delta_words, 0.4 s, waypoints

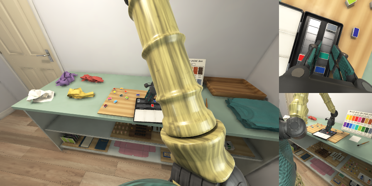R 71 525 642, -34 94 3, 6 -1 100, 34. Base. Head -40 36. Camera 571, 0 59 81, 100 0 0

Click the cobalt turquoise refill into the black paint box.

R up 1 tipaway 0 open 10 B500500500
